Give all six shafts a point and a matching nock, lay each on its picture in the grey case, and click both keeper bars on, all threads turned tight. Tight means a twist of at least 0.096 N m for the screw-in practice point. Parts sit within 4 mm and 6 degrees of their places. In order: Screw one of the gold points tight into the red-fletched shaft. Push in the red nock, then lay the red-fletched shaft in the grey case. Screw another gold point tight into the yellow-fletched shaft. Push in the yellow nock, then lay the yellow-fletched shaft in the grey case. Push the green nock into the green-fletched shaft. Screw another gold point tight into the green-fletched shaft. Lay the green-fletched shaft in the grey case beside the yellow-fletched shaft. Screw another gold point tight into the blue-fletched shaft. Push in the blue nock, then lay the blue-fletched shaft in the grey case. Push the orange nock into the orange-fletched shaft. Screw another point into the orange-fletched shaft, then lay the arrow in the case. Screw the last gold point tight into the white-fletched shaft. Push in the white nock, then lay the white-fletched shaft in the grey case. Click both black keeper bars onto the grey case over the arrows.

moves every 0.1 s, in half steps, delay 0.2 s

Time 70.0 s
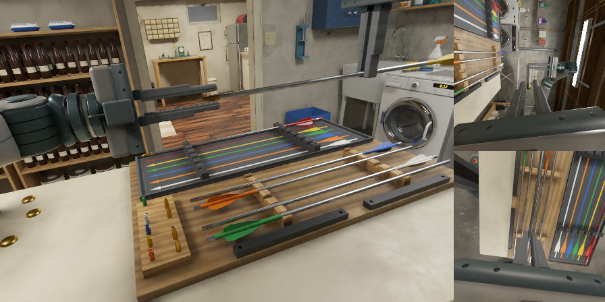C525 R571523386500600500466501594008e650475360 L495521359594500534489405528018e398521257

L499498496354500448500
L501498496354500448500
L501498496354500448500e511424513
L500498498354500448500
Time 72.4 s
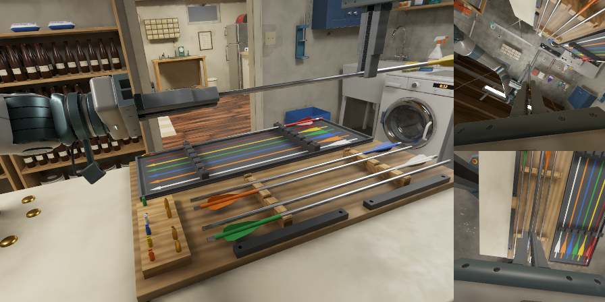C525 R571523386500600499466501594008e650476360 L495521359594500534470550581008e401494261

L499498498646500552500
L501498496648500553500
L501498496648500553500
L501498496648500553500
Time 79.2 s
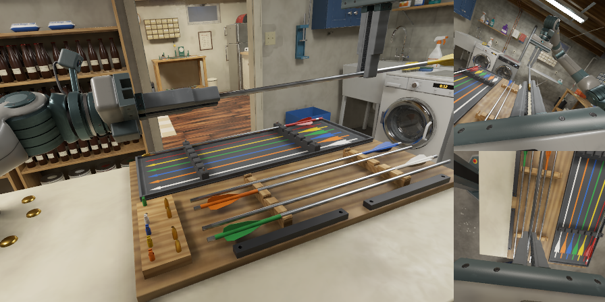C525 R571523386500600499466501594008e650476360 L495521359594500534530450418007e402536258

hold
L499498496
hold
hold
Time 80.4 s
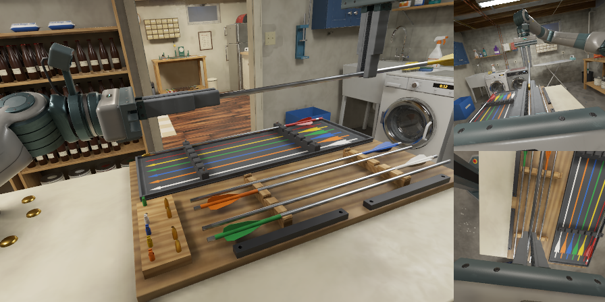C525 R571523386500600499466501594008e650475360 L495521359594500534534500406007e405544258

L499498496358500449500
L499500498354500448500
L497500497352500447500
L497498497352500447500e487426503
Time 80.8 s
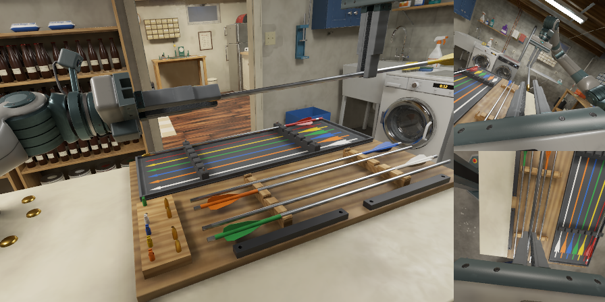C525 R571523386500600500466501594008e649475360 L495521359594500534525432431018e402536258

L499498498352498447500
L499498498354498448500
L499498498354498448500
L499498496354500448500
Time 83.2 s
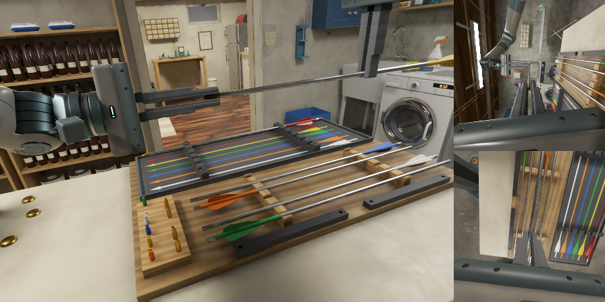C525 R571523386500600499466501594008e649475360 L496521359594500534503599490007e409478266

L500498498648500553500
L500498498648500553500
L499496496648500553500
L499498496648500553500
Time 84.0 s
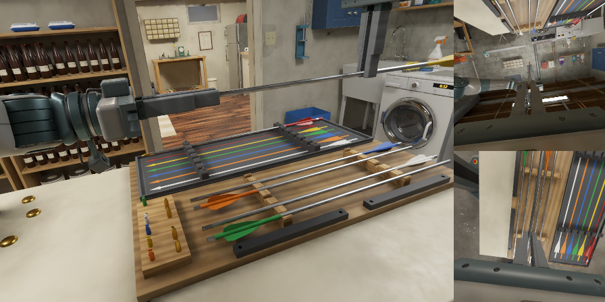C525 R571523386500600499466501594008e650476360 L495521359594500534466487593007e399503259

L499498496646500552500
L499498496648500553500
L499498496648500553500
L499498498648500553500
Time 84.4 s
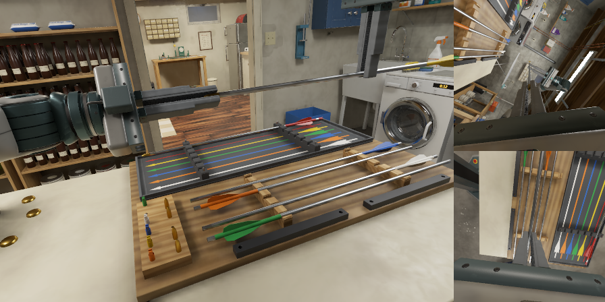C525 R571523386500600499466501594008e650476360 L495521359594501534483415549007e398514258

L499498498646500552500e514574503
L500498498646500552500
L500498498646500552500
L501498496648502553500e523572508
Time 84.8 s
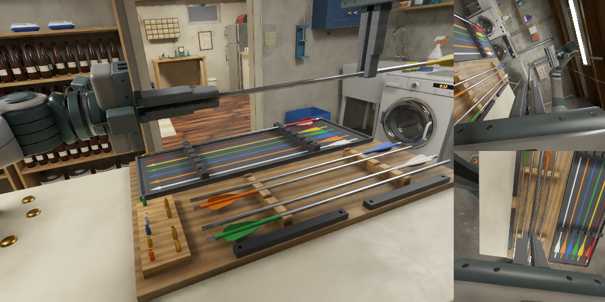C525 R571523386500600499466501594008e650476360 L495521359594501534512406468007e399527257

L499498496648502553500
L499498498648500553500
L499498498648500553500
L499498498638500550500e532564512
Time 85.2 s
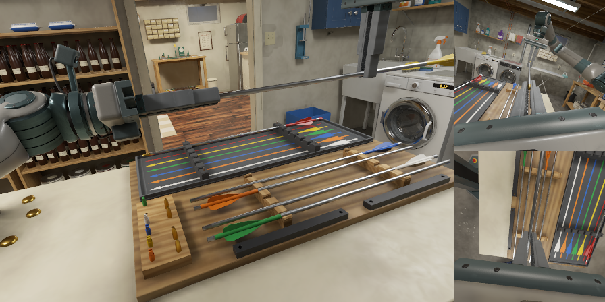C525 R571523386500600500466500594008e650476360 L495521359594501534532468411008e402538258

L499498498606500538500
L499498496568500525500
L499498496534500512500
hold
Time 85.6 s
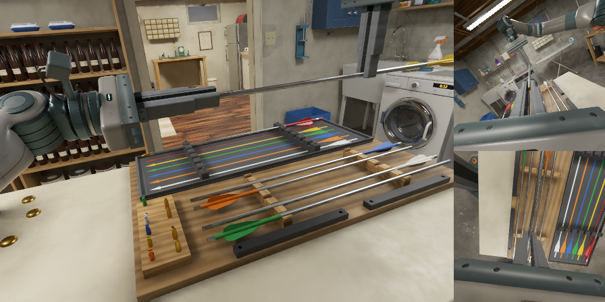C525 R571523386500600500466500594008e650476360 L495521359594501534531543415007e407549259

L499498496506500501500
hold
hold
L499496498500500500512
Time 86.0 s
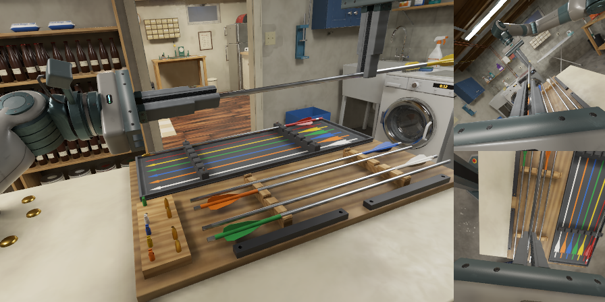C525 R571523386500600500466500594008e650476360 L495521359594501534529552420008e408551259

hold
hold
R502498499 L495498495
R506496499 L488498491500500500504
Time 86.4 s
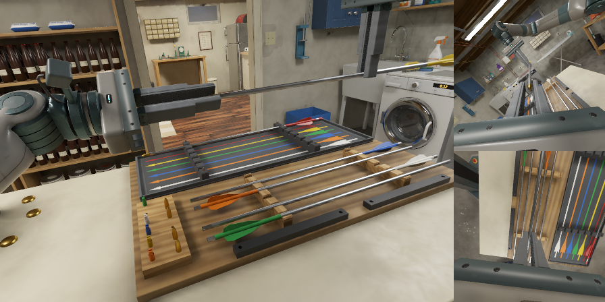C525 R571523386500600500466501594008e649476360 L495521359594501534529552420020e408551260

R512496501500506500500 L474502488493500502500
R518496502500516500500 L462508480482498506500
R518498502500534500500 L450520475460494513500
R514498501500556500500 L446534470436490519500
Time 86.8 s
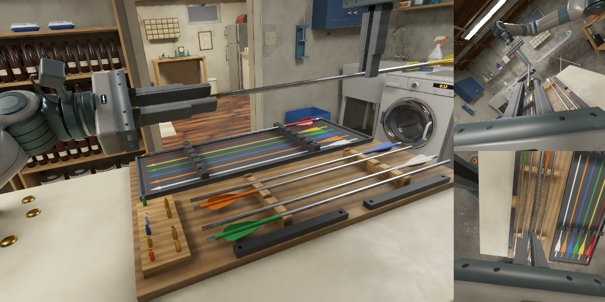C525 R572523387500600499468501595008e650476360 L493521358594502534529551419024e408550259

R508496500500576500500 L446548468413484526500e444368468
R500496498500592500500 L446556466400476529500
R497496497502600500500e495484497 L446562466395466534500
R495498495502604500500 L446566466394456536500
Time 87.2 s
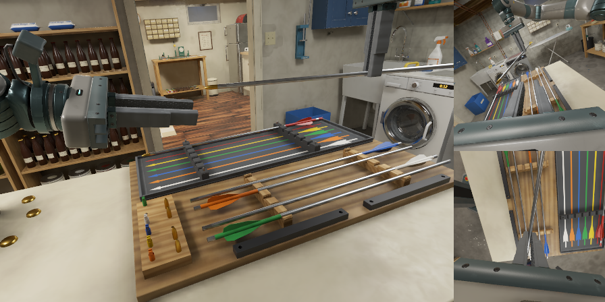C525 R575523388500600499500501600008e652477359 L485528354590525535530521407024e400537253

R495498495500604500500 L448568467398448539500
R495498495500604500500e492484498 L448570467404438540500
R495496495500606500500 L450572469409430542500
R495496495500606500500 L450572469417424545500
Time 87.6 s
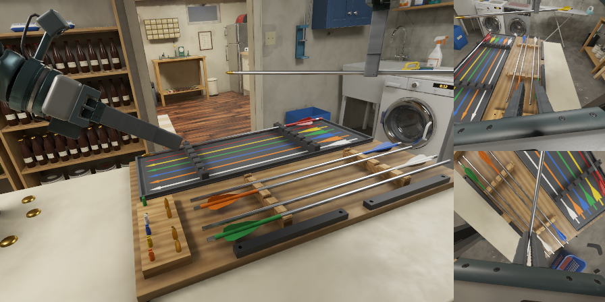C525 R574523387500600499557500582008e652475358 L476539349574561529553475419024e395513251

R495496495500606500500e492482498 L452574470425418547500
R495498497500606500500 L454574468432414551500
R495498497502606500500 L456576469442410554500
R495498495500606498500e491482496 L458576471451410556500e568414574
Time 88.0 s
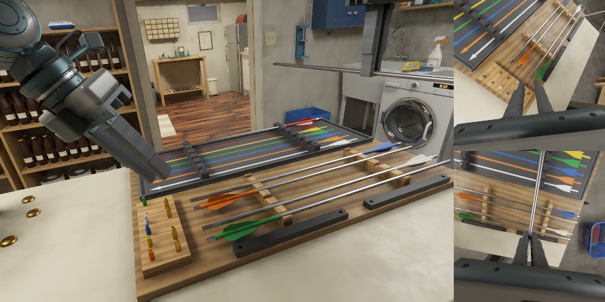C525 R573523387500600499594500535008e651472357 L469552344544588518587463466024e398493255

R495496495500606498500 L463578474463420551500e568438574
R493496494500606500500 L470580478473434543500e561466571
R493496494502606500500 L479578485483456529500e543496558
R493496494502606500500 L488576489492474517500
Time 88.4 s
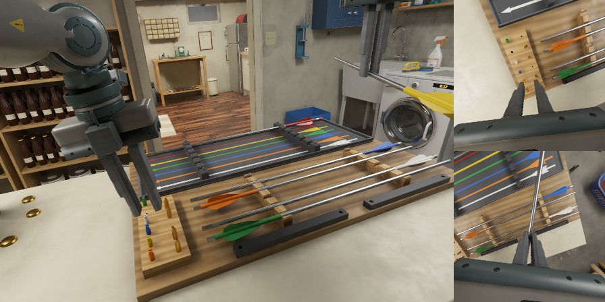C525 R573523387500600499597499474008e651469356 L462565340510599505598489519024e408479266

R493496494500602498500 L495566495
R495496495500594500500 L499554496
R495496495500578500500e490482498 L501536496
R497498495500560500500 L500522498
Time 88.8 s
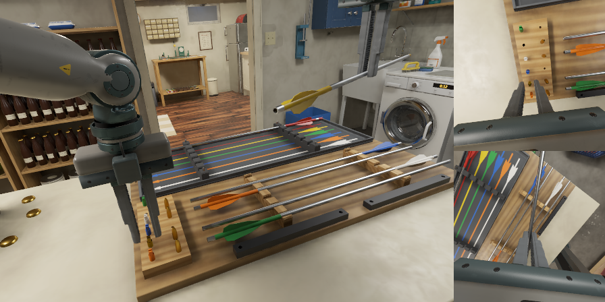C525 R571523387500600500565500424008e650466355 L460577339500600500594500534024e413479273

R499498496500538500500
hold
R499498498500508498500 L499500498
hold
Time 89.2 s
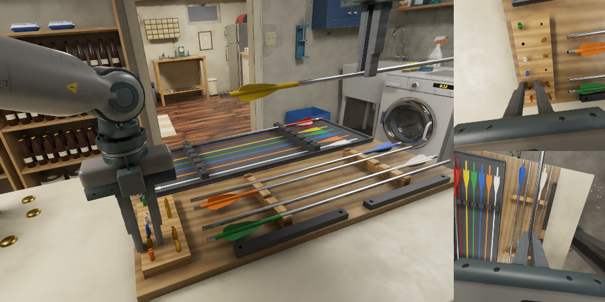C525 R571523386500600500536500407008e650464354 L460581339500600500594500535024e413482275

hold
hold
L501498496
hold
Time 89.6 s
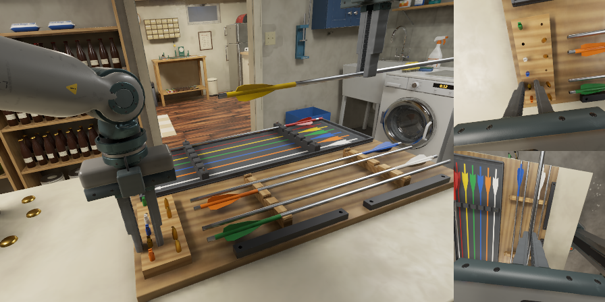C525 R571523387500600500534499406008e649464354 L460581339500600500594500534024e413482275

L501498496
L501498496500500500476
hold
hold
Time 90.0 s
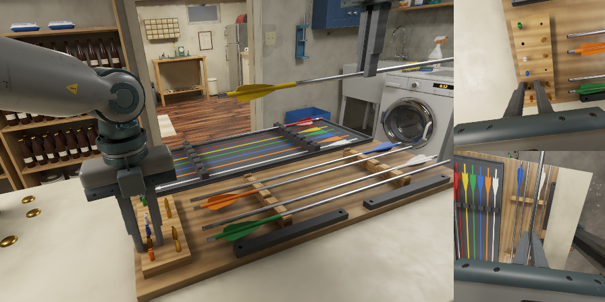C525 R571523387500600500534499406008e649464354 L460581339500600500594500534023e413482275

hold
hold
L499492498
L499484498
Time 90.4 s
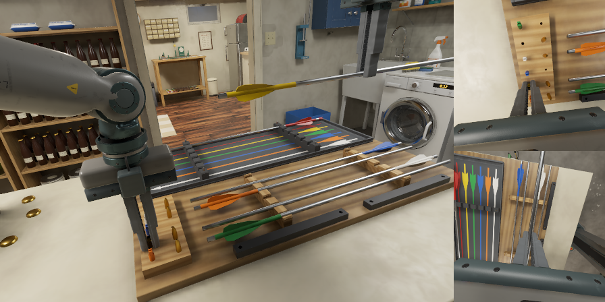C525 R571523387500600500534499406008e649464354 L461581339500600500594500534007e413482275

L500464498501500496500
L504448499502500490500
L513428505508500475500
L522416512514500458500
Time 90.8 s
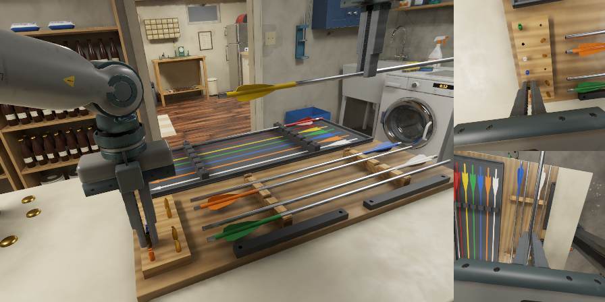C525 R571523387500600500534499406008e649464354 L461578339501600501594499534007e413481274

R499496496 L535408519521500439500
L541404525527500424500
L545400527529500414500
L542396529532500411500
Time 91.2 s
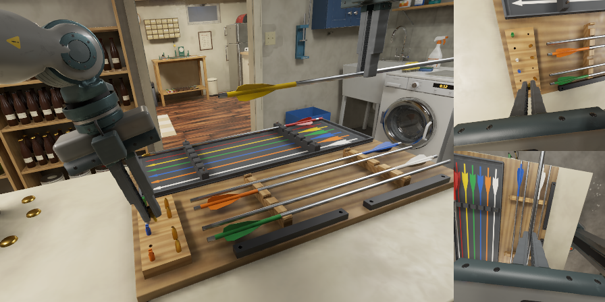C525 R571523387500600500534499406008e649464354 L465565341525597509591474533007e407482265

L542392529533500409500
L540390528535500410500e467624451
L537386527535498408500
L535386527533498409500
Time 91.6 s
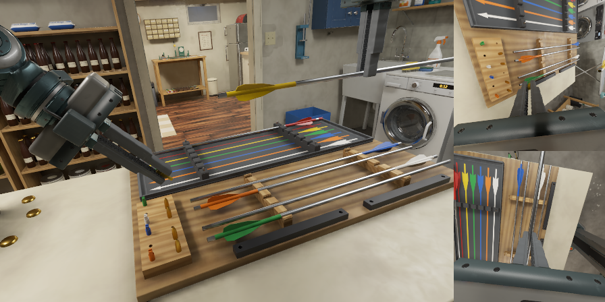C525 R571523386500600500534499406008e649464354 L472548346567571523566429524007e396497252

L533390525532498413500
L535400525527498422500
L538424522521498439500
L542448521515500456500
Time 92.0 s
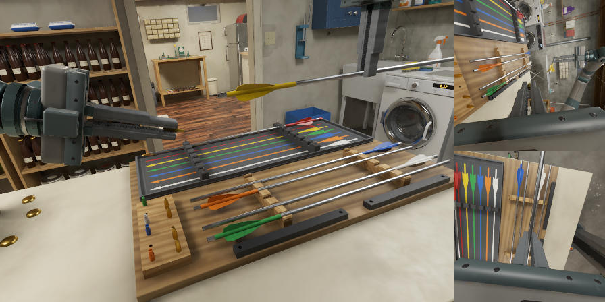C525 R571523386500600500534499406008e649464354 L478530351591526533524403509007e394518247

L541470516
L536486511505500487500
L523494506
hold
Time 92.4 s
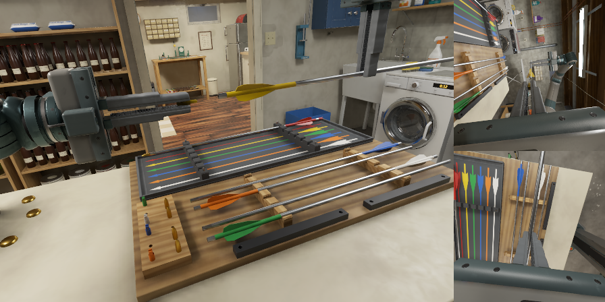C525 R571523387501600500534499406008e649464354 L485522355594501534501400501007e397532250

hold
L501498496
hold
hold
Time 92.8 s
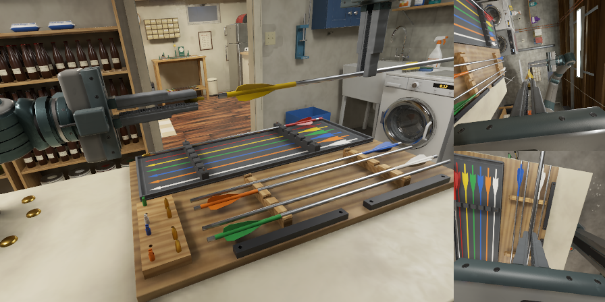C525 R571523386501600500534499406008e649464354 L487521355594500534500400500007e398534252

L504498499
L508500502
L517500504
L523500508
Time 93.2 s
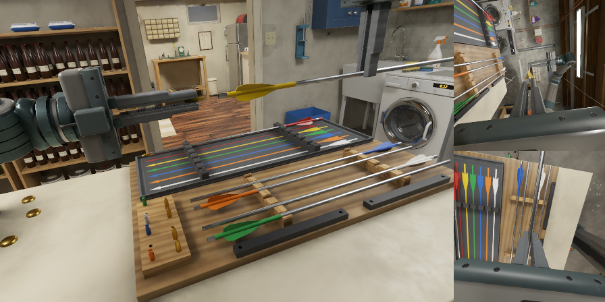C525 R571523387501600500534499406008e649464354 L487521355594500534500400500007e398534252

L527500507
L527498507
L525498506
L523496506
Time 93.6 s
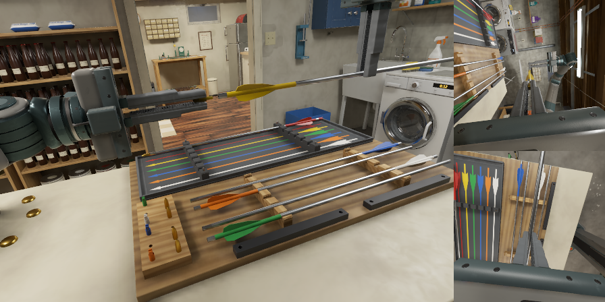C525 R571523387501600500534499406008e649464354 L491522357594500534500400500007e399534254

L523498506
L523498506
L523498506
L521498505
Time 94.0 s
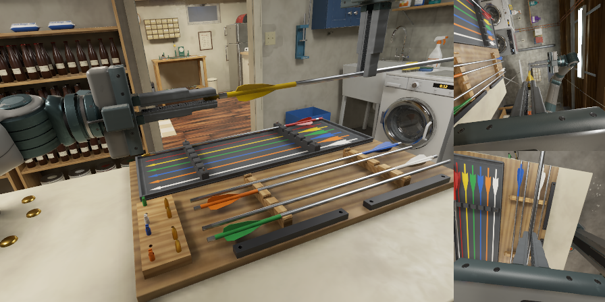C525 R571523387501600500534499406008e649464354 L495522359594500534500400500007e401534257

L522498503
R493496494500500502500 L518498500
L509498496
L500498492
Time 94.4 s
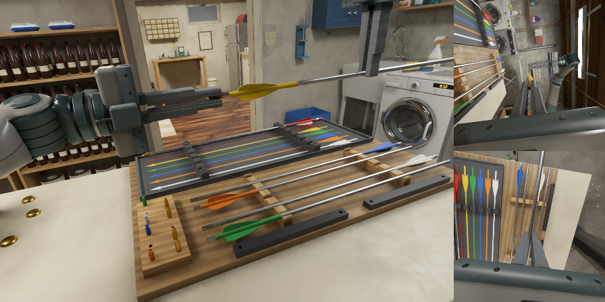C525 R572523387502600500534499406008e650464354 L497522360594500535500400500007e401534258

L492498490
L490498489
R495498495 L490498491
hold
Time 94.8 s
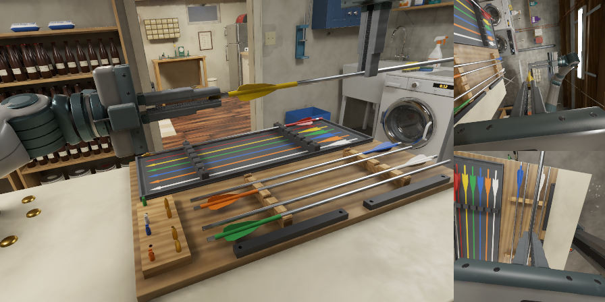C525 R571523387501600500534499406008e649464354 L496521359594500534499400500007e401534258

hold
hold
L497498497500500500512
hold
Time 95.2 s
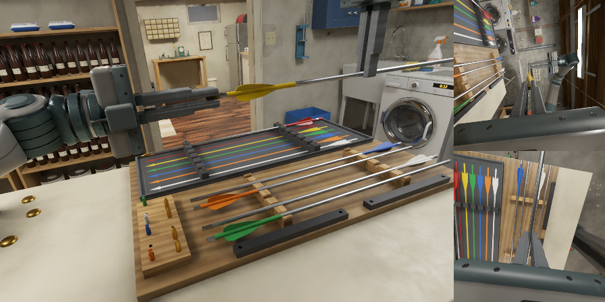C525 R571523386501600499535499406008e649464354 L495521359594500534499400500007e401534257

R504496499 L491498494
R510496500 L483500492500500502505
R512498509502492500500 L461510490497500514500
R512500519502480500500 L442526494491500529500
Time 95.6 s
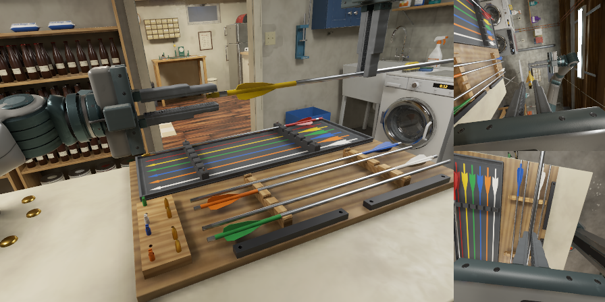C525 R571523387500600499534499406008e650464354 L495521358594500534500400501025e401534257

R505504538504460499500 L421552503480502555500
R495508554506442499500e486506513 L406578514473500578500e491344518
R481512569506422499500 L393600523466500599500e513322547
R471516577508408500500 L386614528461500610500e539322567
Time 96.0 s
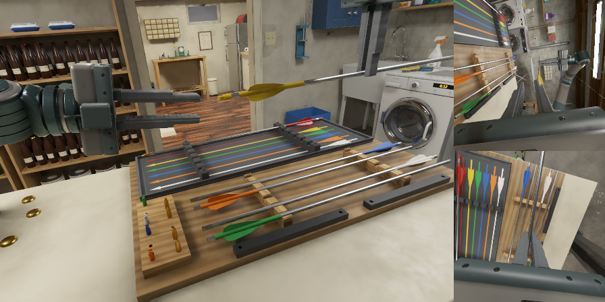C525 R573523391500600500547500412008e650466355 L485527358592520533519402507024e398526255

R463518584511400498500 L384624529457500615500
R459520583511398498500 L383628531459498618500
R455522584511398497500 L390628531459498616500
R451524581511398497500 L400618531463498610500
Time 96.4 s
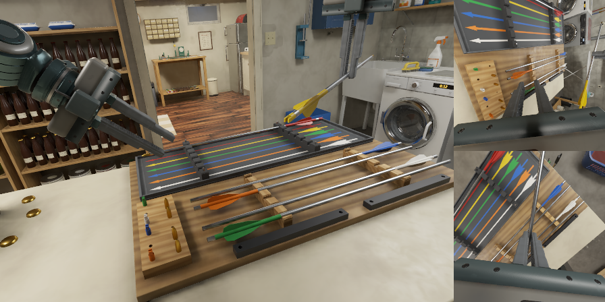C525 R568526404499600504585503447008e644467359 L467547363564574522570433525024e402499264

R447526580514396495500e436514536 L420596526470500589500
R446528579514396495500e432514535 L444568519479500567500
R442530578514396493500 L467540508488500540500
R438530575512398493500
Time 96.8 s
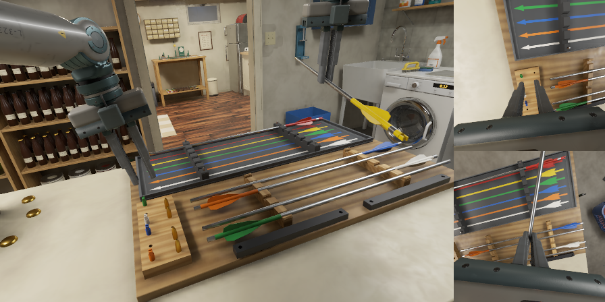C525 R560531418498600508600502504008e635470365 L452566369513599503593487534024e420484283

R434534575513398491500
R432536574515398491500
R432540576515398489500
R430542575515398487500e409534527
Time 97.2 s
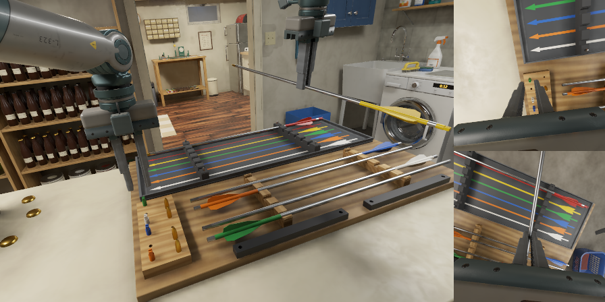C525 R550537431496599512580496560008e623473371 L449569369500600500594500534024e427483289

R427544573516398485500e399536527
R423544572516398485500e396540522
R422548567516400485500e392546521
R421552563516406485500
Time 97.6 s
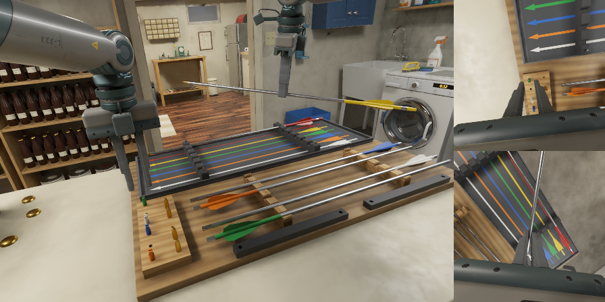C525 R539544444495598516533486593008e609478375 L449569370500600500594500534024e427483289

R424558549515420487500
R426564533513436489500
R433572514508458492500
R439578497505476495500
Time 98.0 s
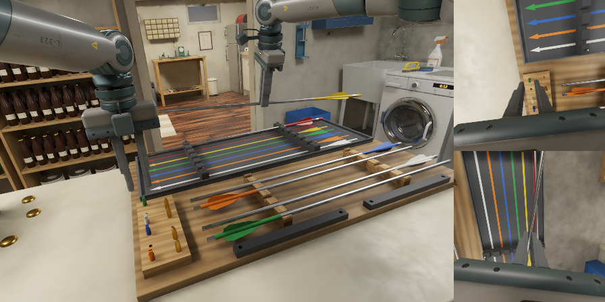C525 R526554455493598521481478596008e592485378 L449570370500600500594500534024e427483289

R448580487
R459578484
R470570487
R482562489
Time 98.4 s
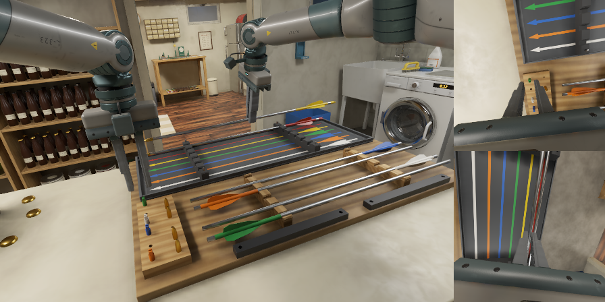C525 R516567455493597522467477591008e582493379 L449570370500600500594500534024e427483289

R492550492
R498540493
R499528496
R501520496
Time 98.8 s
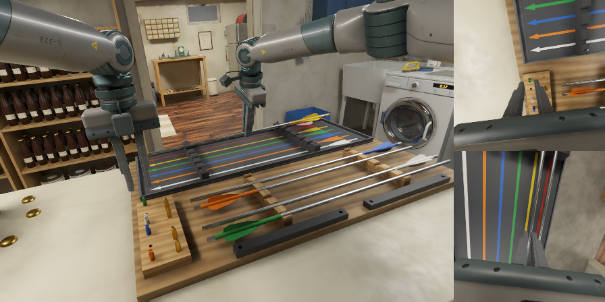C525 R513577454493597522466477591008e579499379 L449569370500600500594500534024e427483289

R501514496
R500508498
hold
hold
